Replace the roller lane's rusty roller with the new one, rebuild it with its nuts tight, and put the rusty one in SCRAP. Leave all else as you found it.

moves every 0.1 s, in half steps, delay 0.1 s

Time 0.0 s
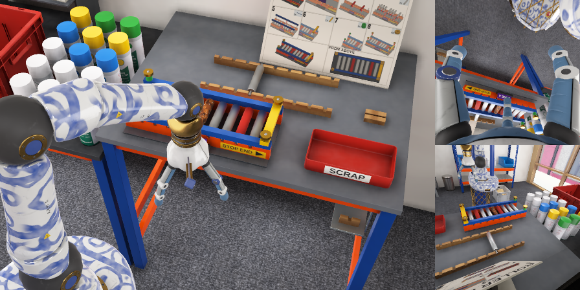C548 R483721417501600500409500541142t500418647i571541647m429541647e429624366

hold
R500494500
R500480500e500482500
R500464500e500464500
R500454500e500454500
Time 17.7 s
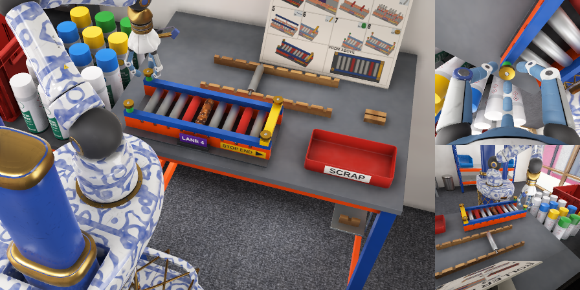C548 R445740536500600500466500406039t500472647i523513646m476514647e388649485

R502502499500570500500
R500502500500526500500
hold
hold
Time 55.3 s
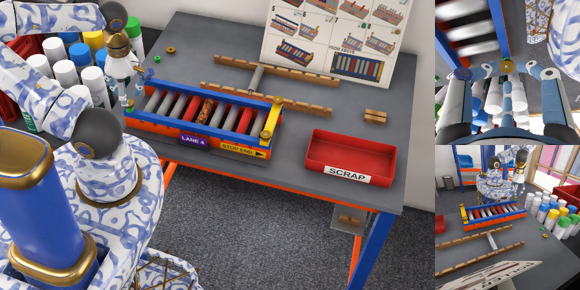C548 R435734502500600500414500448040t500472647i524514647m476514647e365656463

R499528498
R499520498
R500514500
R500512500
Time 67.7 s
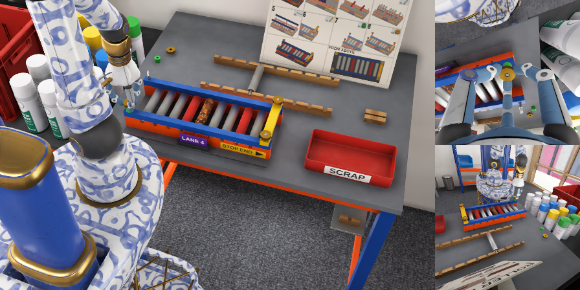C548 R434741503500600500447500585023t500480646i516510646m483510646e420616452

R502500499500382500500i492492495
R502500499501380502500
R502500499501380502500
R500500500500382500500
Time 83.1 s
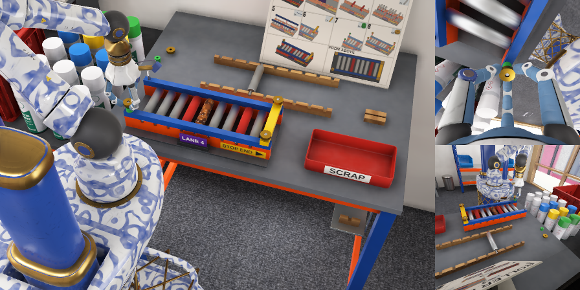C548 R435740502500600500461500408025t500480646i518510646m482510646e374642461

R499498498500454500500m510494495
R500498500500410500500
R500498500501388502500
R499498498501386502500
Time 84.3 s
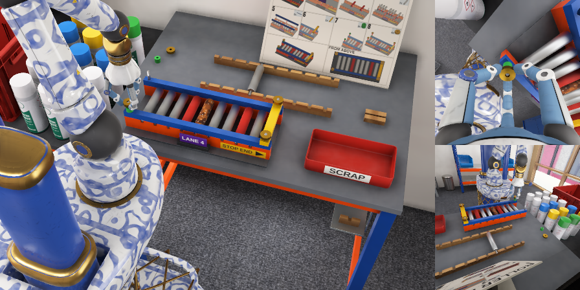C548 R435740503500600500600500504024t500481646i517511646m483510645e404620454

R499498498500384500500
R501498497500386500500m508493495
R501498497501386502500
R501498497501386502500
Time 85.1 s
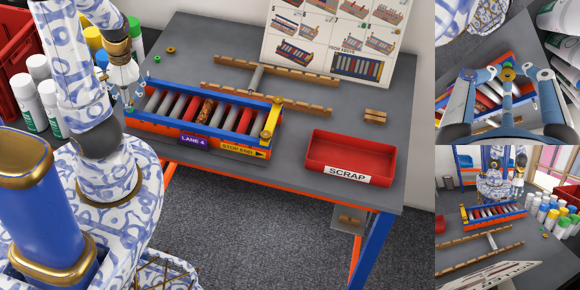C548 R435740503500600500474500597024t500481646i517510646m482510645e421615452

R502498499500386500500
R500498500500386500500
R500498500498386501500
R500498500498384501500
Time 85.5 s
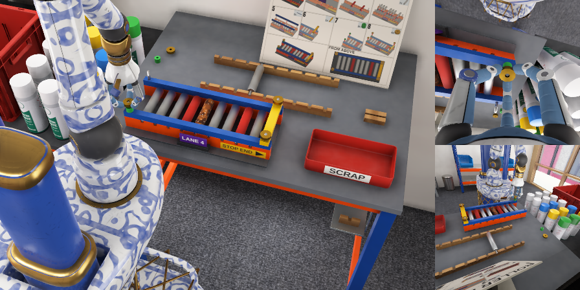C548 R435740503500600500411500545024t500481646i517510646m482510645e424615451

R502498499501386502500
R502498499501388502500
R500500500501386502500
R500500500500386500500
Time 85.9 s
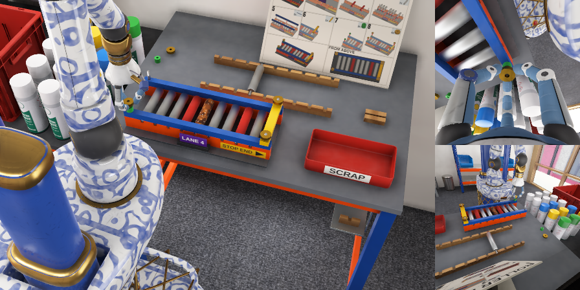C548 R435740502500600500407500463024t500480646i517510645m482510645e427615451

R500500500500386500500
R500498500500396500500e500500500
R500498500500434500500
R500500500500476500500
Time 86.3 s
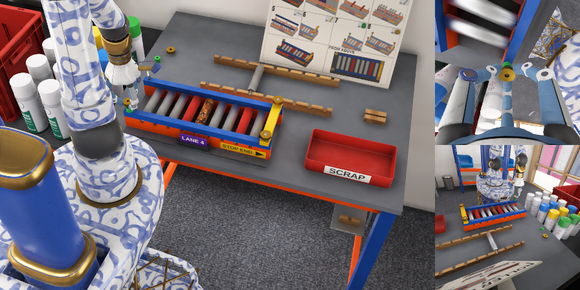C548 R435740503500600500459500409024t500480646i517510645m482510645e428614451

hold
hold
R500478500
R501458502
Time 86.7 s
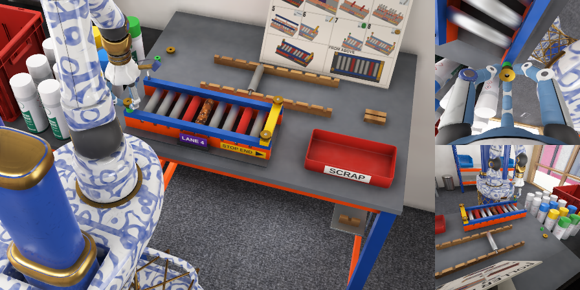C548 R435740503500600500464500407024t500480646i517510645m482510645e428615451

R506458506501504502500
R516472516500512500500
R532486534500526500500
R549498547500542500500
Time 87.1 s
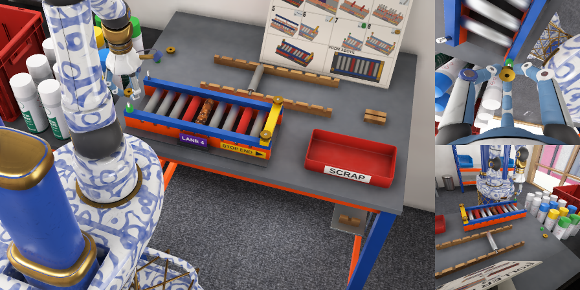C548 R437732505500600500458500409024t500480646i517510645m482510645e430613446

R563510561500560500500
R573520572499570498500
R578526580499574498500e486540601
R580530579502576499500t500510496i491493496m509494497e492548602
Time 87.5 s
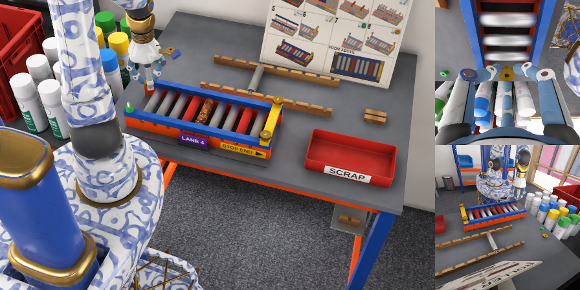C548 R449734517500600499427499431024t500480646i517510645m482510645e428617460

R580532579502578499500
R582534578502578499500
R580536579502578499500
R578538575502576499500
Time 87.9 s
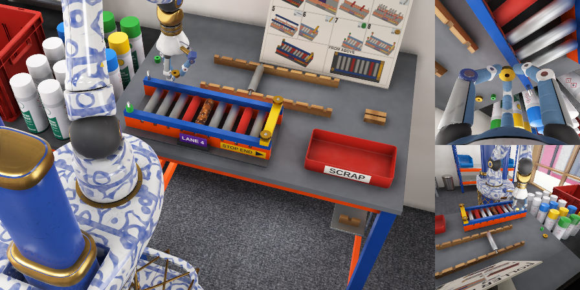C548 R468742536499600499401499487024t500480646i517510646m482510646e428629482

R575542572503576498500e522580579
R570544568503572498500m509493495
R558544560502562499500
R546542546502550499500
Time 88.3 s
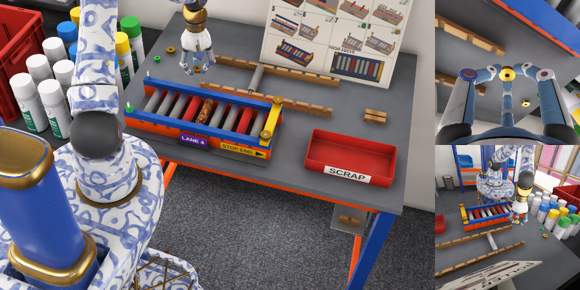C548 R483751551499600499408500540024t500480646i517510646m482510646e433646499

R533540531502536499500
R518536517502520499500
R507522507503508498500
hold
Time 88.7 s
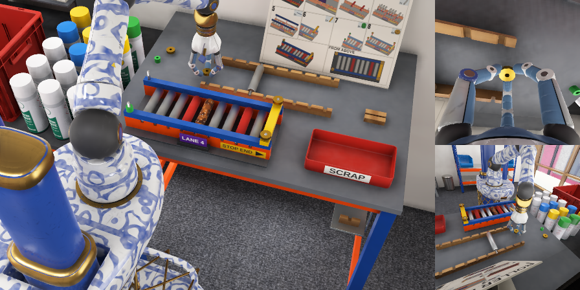C548 R489759556499600499420500559024t500480646i517510646m483510646e438657506

hold
hold
R500506500
R500514500
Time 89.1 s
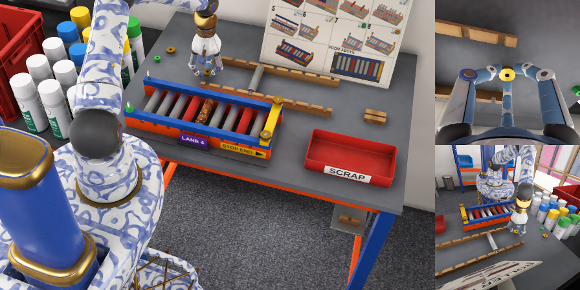C548 R489759557500600500420500560024t500480646i517510646m483510646e438657506

R500516500
R500510500
hold
hold
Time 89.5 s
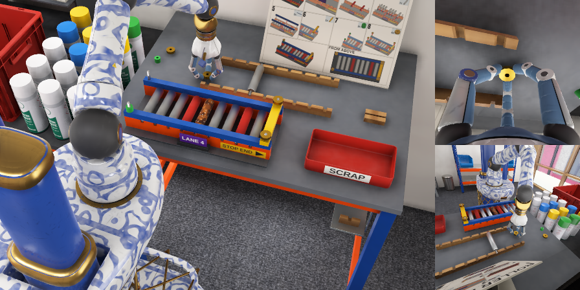C548 R489762557500600500420500559024t500480646i517510646m483510646e439659507

hold
R500500500500506500500t500505498i495497498m505496498
R500500500500512500500t500501500i499500500m501500500
R499500498500514500500t500499500i501500500m499500500
R499500498500514500500t500498500i501500500m499501500
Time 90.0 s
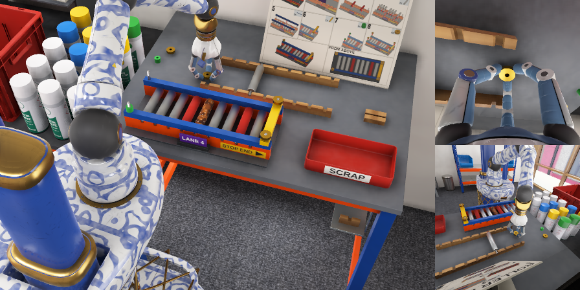C548 R489762557500600500421500562024t500480646i518510646m482510646e438659507

Rt500498499i502501499m498501499
Rt500498500i502501500m497501500
Rt500495500i505503500m495503500
hold
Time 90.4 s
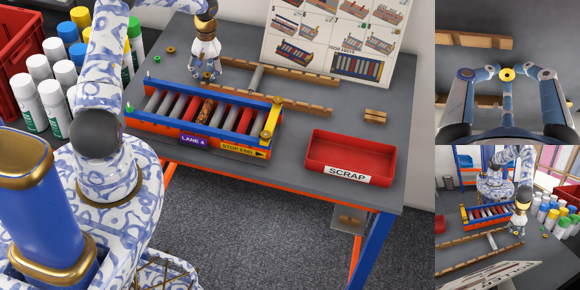C548 R488762557500600500426500568029t500477646i520511646m481511646e438659507

Rt500496500
R500496500
R500478500e492494498
R499460498500502500500
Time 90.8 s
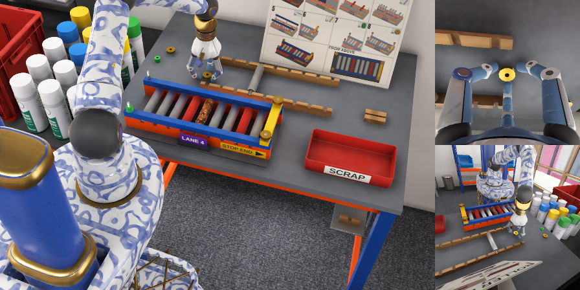C548 R488762557500600500426500568039t500472646i524513646m476514646e438659507

R493454493500510500500
R487456485498522501500
R476460475498540501500
R465462466500558500500
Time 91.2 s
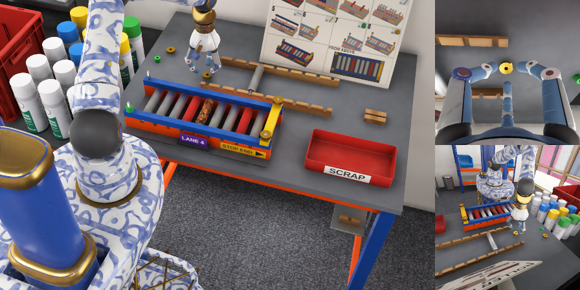C548 R487753555500600500432500573040t500472646i524513646m476514646e435654504

R453462455499574498500e438462472
R444464446497584499500e428464469
R437468439498590501500e424464462
R434472434498594501500
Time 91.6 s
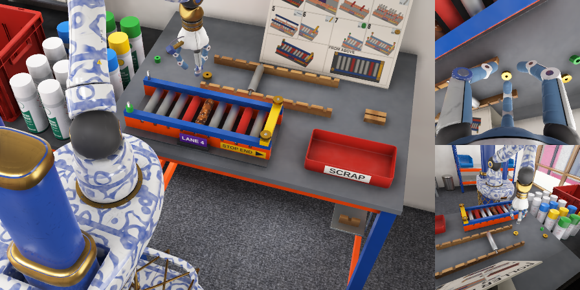C548 R478745546500600501477499597040t500472646i524513646m476514646e423645498

R431476431497596499500
R430478432496598501500e421478452
R431482433496596501500e420486450
R431484433497596499500e420492446
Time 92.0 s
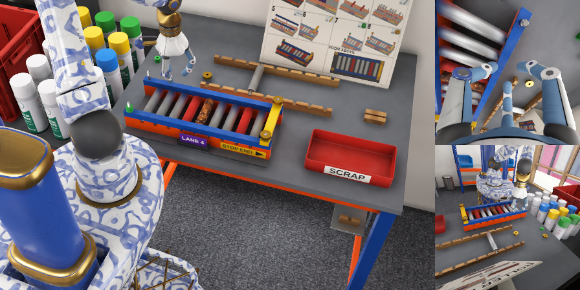C548 R464740531500600501545499589040t500472646i524513646m476514646e407638487

R431482431497596499500e418496440
R431482431498596501500e417504438
R430486432498596501500e414514437
R431488433497594499500e415524435
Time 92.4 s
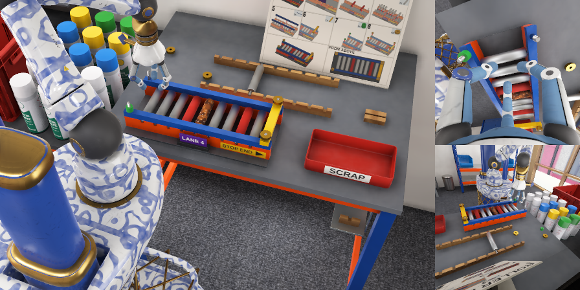C548 R449736517500600501592500539040t500472646i524513646m476514646e390637474

R443492444497580499500e428530443
R455498455498562501500e443530454
R471502471498538501500
R484504484498518501500
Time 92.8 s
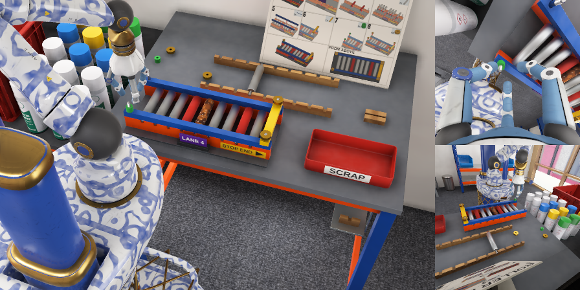C548 R438735505500600501599500486040t500472646i524513646m476514646e375642461

R496504493497506499500
R499502498
hold
hold
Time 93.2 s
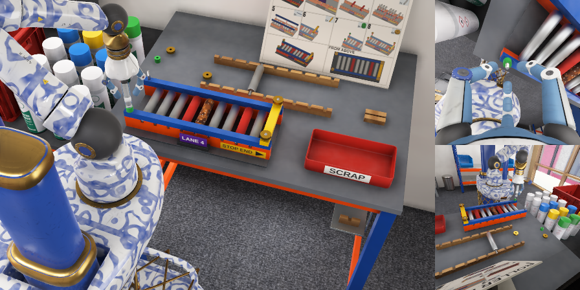C548 R435735502500600500596500473040t500472646i524513646m476514646e372644459

hold
R500518500t500505500i496498500m504498500
R500534500
R500536500
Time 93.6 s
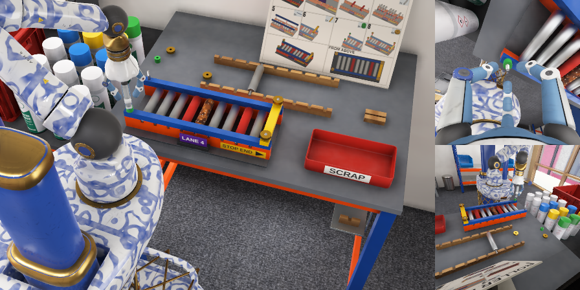C548 R435738502500600500596500473036t500475647i523513646m478513646e372644460

R500528500t500503499i496498499m504498499
R500520500t500501500i499500500m501499500
R500514500t500503499i497498499m503498499
R500508500t500499501i501500501m499500501
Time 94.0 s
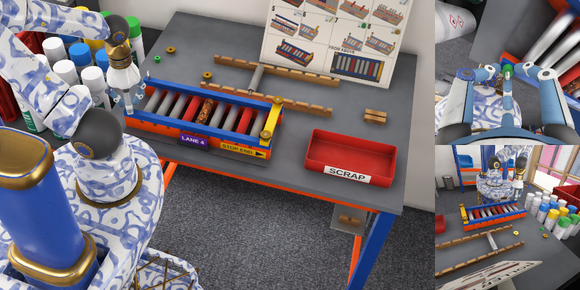C548 R435744503500600500596500473029t500478646i519511646m481511646e373645463

hold
Ri501501501
hold
Rt500503500i497499500m503499500
Rt500506500i495498500m505497500
Ri495497500
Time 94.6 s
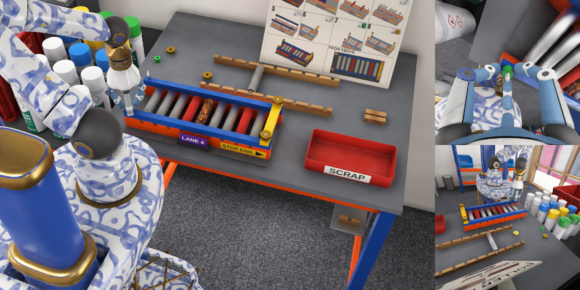C548 R435744503500600500596500473029t500478647i519511647m481511647e373646463

Rt500506500i495497500m505497500
Rt500503499i498498499m503498499
Rt500506498i494496497m507496497
Rt500509496i489494494m511494494
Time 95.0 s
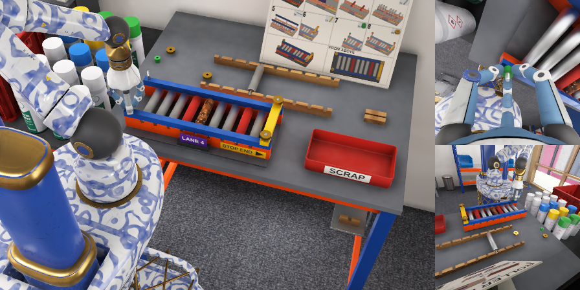C548 R435744503500600500596500473017t500484647i514509647m485508647e373646463

Rt500510495i488493493m512493493
hold
Rt500508496
Rm511494494
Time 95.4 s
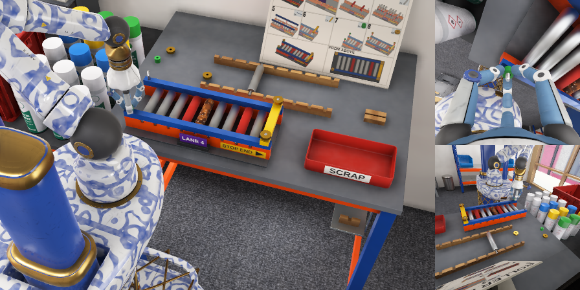C548 R435744503500600500596500473014t500486646i513508646m487507646e373646463

hold
hold
R500484500
R500468500
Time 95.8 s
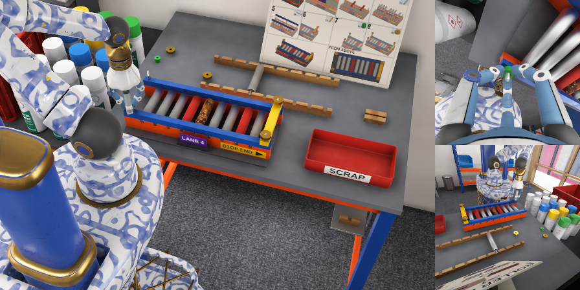C548 R435744503500600500596500473014t500485646i513508646m487507646e373646463

R502460499
R501458502
R502456503500502500500
R506456508500506500500e498498494
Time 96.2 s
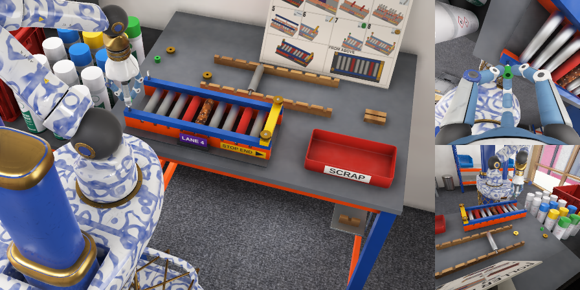C548 R435735503500600500596500473014t500485646i513508646m487507646e373643459

R516468520498516501500
R527484537498526501500
R540506555500536500500
R549522568500546500500
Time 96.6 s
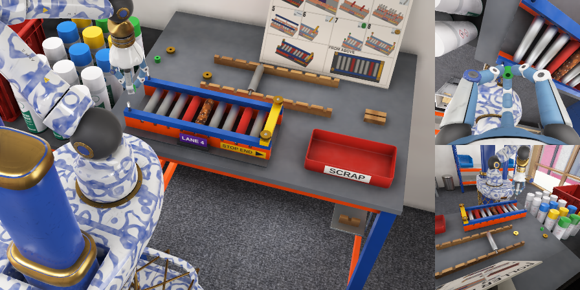C548 R439730508500600500591500459014t500485646i513508646m487507646e374643462

R557530580500554500500e536548599
R561534587502558499500e541558600
R561536587502560499500e547558591
R562536584502558499500e553556582
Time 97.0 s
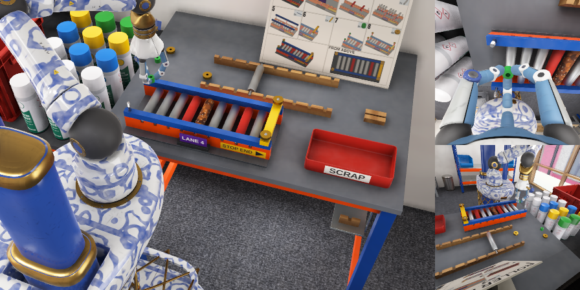C548 R450736525500600499569499427014t500485646i513508646m487507646e382653483

R560536582502556499500e557554573
R554534577504554499500e553550561
R545536563504546499500e547546548
R535538549502538499500
